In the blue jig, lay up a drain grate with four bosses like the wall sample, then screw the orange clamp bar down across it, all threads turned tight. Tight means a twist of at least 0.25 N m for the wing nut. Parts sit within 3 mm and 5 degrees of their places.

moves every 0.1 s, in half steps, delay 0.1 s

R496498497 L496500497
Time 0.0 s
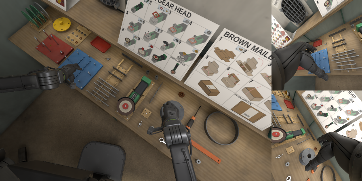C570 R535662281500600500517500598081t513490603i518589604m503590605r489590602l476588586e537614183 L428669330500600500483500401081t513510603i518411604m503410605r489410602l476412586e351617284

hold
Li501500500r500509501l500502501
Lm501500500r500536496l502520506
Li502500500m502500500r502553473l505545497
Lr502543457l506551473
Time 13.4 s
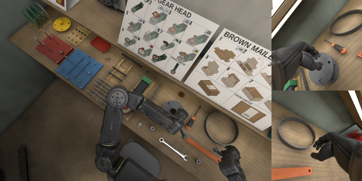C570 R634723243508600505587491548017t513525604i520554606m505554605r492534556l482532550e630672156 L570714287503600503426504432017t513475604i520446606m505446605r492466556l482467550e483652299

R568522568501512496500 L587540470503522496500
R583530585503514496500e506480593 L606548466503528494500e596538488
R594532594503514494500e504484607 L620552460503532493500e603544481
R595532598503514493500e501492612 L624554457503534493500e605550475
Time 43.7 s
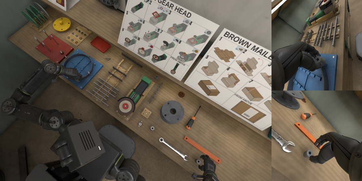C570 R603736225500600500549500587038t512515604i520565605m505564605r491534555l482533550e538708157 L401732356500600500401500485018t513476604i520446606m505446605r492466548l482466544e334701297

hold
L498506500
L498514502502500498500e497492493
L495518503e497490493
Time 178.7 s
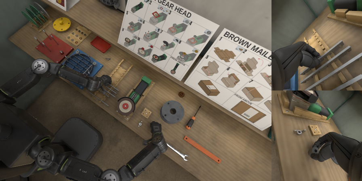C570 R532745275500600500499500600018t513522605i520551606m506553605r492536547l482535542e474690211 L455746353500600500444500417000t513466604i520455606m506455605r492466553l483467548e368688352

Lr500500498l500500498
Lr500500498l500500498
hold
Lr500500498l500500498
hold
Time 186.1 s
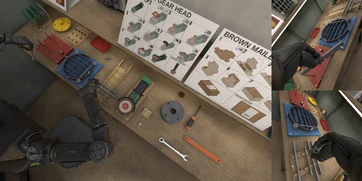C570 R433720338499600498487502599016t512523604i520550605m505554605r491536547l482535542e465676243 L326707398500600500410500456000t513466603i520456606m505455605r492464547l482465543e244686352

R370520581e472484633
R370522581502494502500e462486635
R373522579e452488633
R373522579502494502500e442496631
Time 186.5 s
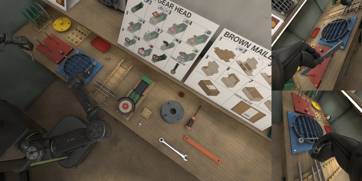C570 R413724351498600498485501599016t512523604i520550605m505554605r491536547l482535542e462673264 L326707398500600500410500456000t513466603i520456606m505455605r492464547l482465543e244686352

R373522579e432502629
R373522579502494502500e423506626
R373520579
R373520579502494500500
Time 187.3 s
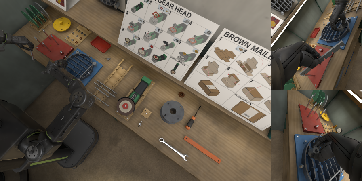C570 R373731376498600498479501598016t512523604i520550605m505554605r491536547l482535542e437675301 L326707398500600500410500456000t513466603i520456606m505455605r492464547l482465543e244686352

R440510535 Lt506466479i493525485
hold
hold
hold
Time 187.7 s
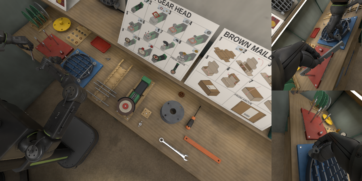C570 R364732382497600498478502598016t512523604i520550606m505554605r491536547l482535542e426677309 L326707398500600500410500456000t513466604i520456606m505455605r492464547l482465543e244686352

R500498498502500500500
hold
hold
R498504498504500499500
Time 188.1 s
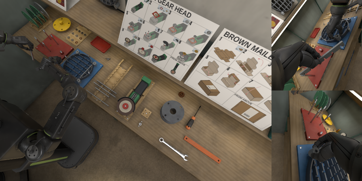C570 R363732382497600498478501598016t512523604i520550606m505554605r491536547l482535542e426677309 L326707398500600500410500456000t513467604i520456606m505455605r492464547l482465543e244686352

R496510497508500500500
R499512496
R501512496
R505514497
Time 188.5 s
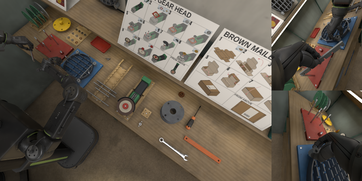C570 R363734382497600501478498598016t512523604i520550606m505554605r491536547l482535542e426678309 L326707398500600500410500456000t513467604i520456606m505455605r492464547l482465543e244686352

R503520496
R503530496
R501538496
R500532498
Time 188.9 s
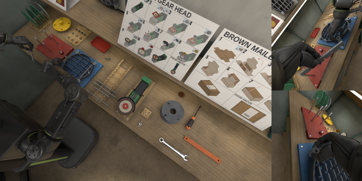C570 R364738382497600502478498598016t512523604i520550606m505554605r491536547l482535542e426680309 L326707398500600500410500456000t513467604i520456606m505455605r492464547l482465543e244686352

hold
hold
R501500496
hold
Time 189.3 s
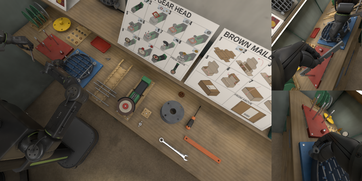C570 R363741382497600502478498598016t512523604i520550606m505554605r491536547l482535542e426682310 L326707398500600500410500456000t513467604i520456606m505455605r492464547l482465543e244686352

hold
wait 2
R503498494
R505498495
Re498496502
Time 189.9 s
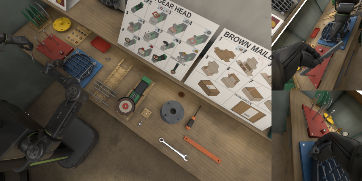C570 R364741382497600502478498598016t512523604i520550606m505554605r491536547l482535542e426682309 L326707398500600500410500456000t513467604i520456606m505455605r492464547l482465543e244686352

hold
hold
Rt503522492i497489496m499487494
hold
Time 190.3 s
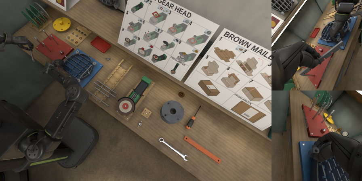C570 R364741382497600502478498598016t513524604i520550606m505554606r491536547l482535542e427682309 L326707398500600500410500456000t513467604i520456606m505455605r492464547l482465543e244686352

Rt502518494i498490496m500489495
Rt500508498i500496499m500495498
Rt499500500i501500500m500501500
R501498496t499499500i500501500m500501500
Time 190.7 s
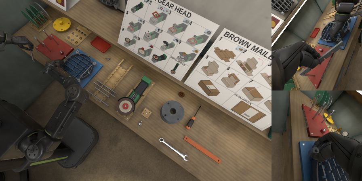C570 R364741382497600502478498598018t513523604i521552606m505555606r491536547l482535542e427682309 L326707398500600500410500456000t513467604i520456606m505455605r492464547l482465543e244686352

Rt499498500i500501500m500502500
Rt500498500i499502500m500502500
Rt500496500i499504500m500504500
Rt500491500i500513499m500508500r500500501l500499501
Rt500494500i500511499r500498505l500498504
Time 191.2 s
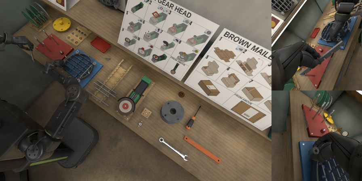C570 R364741382497600502478498598024t513520604i520555606m505558606r491536547l482535542e427682309 L326707398500600500410500456000t513467604i520456606m505455605r492464547l482465543e244686352

Rr500499504l501497504
Ri500501500r500499506l501499505
Rr500499504
hold
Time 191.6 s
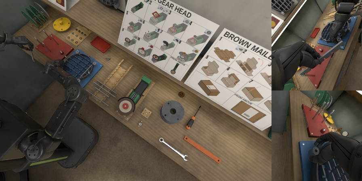C570 R364741382497600502478498598038t513514604i520565605m505565606r491535552l482533547e427682309 L326707398500600500410500456000t513467604i520456606m505455605r492464547l482465543e244686352

Rl500500501
Rr500500501l500500501 L503498496
Rl500500501 L521504496500510498500
L548514493500524498500
L573524492501536496500
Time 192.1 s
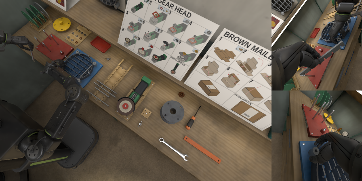C570 R364741382497600502478498598038t513514604i520564605m505565606r491534555l482533549e427682309 L326707398500600500410500457000t513467604i520456606m505455605r492464547l482465543e245686352

R500496498t500502500i500498500m500497499 L587532490501544496500
R503482496t500507500i500493500m500492499 L596536490501548494500
R505466493t500512500i500489500m500489500 L598540488501550494500
R525464476500508498500t500505499i499498499m500498499 L600544489502550492500
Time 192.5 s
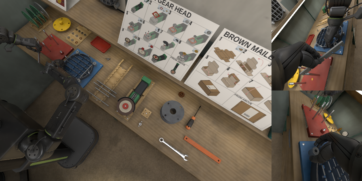C570 R364741382497600502478498598033t513516604i520562605m505561605r491534555l482533550e427681309 L339712397502600500403502478000t513467604i520456606m505455605r492464547l482465543e251683359

R549472459500516498500t500499500i499499500m500499500 L598546488502550492500
R575484439500524498500t500502500i500497500m500497500e562474455 L594544490502546492500e578494548
R594494425500530500500t500502500i500496500e575480441 L583538490501540494500
R606498417498534500500t500504500i500496500e578480432 L561526491501528496500
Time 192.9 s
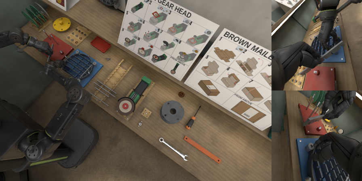C570 R370736377498600502485498599023t513521604i520557605m505556605r491534555l482533550e432678305 L354719396506600499400506505000t513467604i520456606m505455605r492464547l482465543e263681367

R609500413498536500500t500505499i500497499m500498499e580486424
R609500411498536500500t500499500i500499500m500499500e575488419 L513504496500508498500
R609500411498536500500t500501500i500499500m500499500 L503500496
R611500411496536499500t501509498i499496499m500495499r500500499l501500499
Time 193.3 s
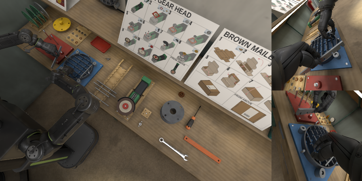C570 R387736365498600503503498600014t513526604i520552605m505553605r491534555l482533550e445675294 L362723395507600498402507517000t513467604i520456606m505455605r492464547l482465543e270681370

R611500411496536499500t500501500i500500501m500501500r500500501l501500500
R611500411496536499500i500501501m500502501r500500501e561498398
R611502410498536500500l500500501e551498396
R611502410498536500500i500501500
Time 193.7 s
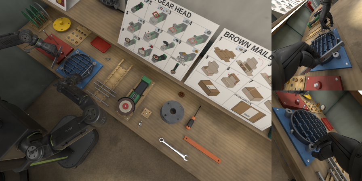C570 R404736351499600502523499597012t513528604i520552606m505552605r491534556l482533549e456675279 L362723395507600498402508518000t513467604i520456606m505455605r492464547l482465543e270681371

R609502411498536500500
R609500411496538497500
R606500415496536497500
R596502423496532499500e518514398
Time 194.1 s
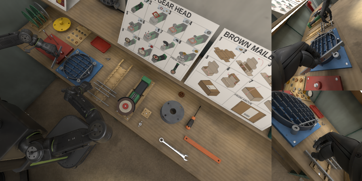C570 R422736338499600501541499591014t513526604i520553606m505553606r491534556l482533550e463676260 L362723395507600498402508518000t513467604i520456606m505455605r492464547l482465543e270681371

R580502434498526500500e511512411
R554502453498518500500e506506440 Lt506467480
R530500473
hold
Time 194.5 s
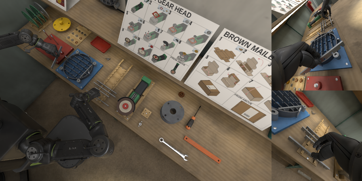C570 R435737327500600500555500584014t513526604i520553606m505553606r491534556l482533550e466678245 L362723395507600498402508518000t513467604i520456606m505455605r492464547l482465543e270681371

hold
hold
hold
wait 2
R498500500 L501498496
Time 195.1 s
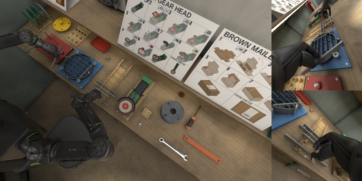C570 R437737326500600500556500583014t513526604i520553606m505553606r491534556l482533550e466678244 L362723395507600498402508518000t513467604i520456606m505455605r492464547l482465543e270681371

hold
hold
hold
R498516502
R495534503502502500500
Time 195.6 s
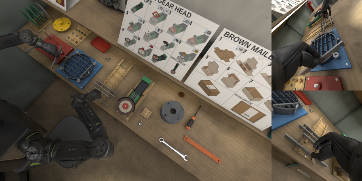C570 R437737326500600500556500583014t513526604i520553606m505553606r491534556l482533550e466678244 L362723395507600498402508518000t513467604i520456606m505455605r492464547l482465543e270681371

R496548501
R496548499
R498534498
R498518498
